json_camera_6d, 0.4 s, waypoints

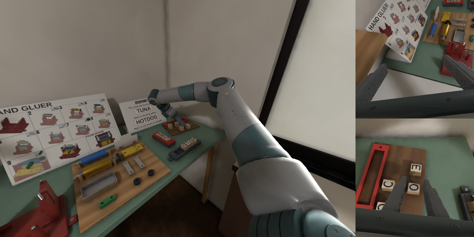R 24 28 814, 56 55 62, 51 36 -78, 38. L -634 48 155, 23 31 92, 93 23 -30, 128. Base. Head -38 25. Camera 435, 0 -90 -43
{"right": {"position": [0.024, 0.028, 0.814], "rotation": [0.653, -0.753, 0.080, 0.514, 0.363, -0.777], "gripper": 0.038}, "left": {"position": [-0.634, 0.048, 0.155], "rotation": [0.302, -0.925, 0.232, 0.926, 0.226, -0.303], "gripper": 0.128}, "base": [0.000, 0.000, 0.000], "head": [-0.659, 0.438]}

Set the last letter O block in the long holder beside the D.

{"right": {"position": [0.025, 0.049, 0.824], "rotation": [0.653, -0.753, 0.080, 0.514, 0.363, -0.777], "gripper": 0.038}, "left": {"position": [-0.634, 0.048, 0.155], "rotation": [0.303, -0.925, 0.232, 0.926, 0.227, -0.303], "gripper": 0.128}, "base": [0.000, 0.000, 0.000], "head": [-0.659, 0.439]}
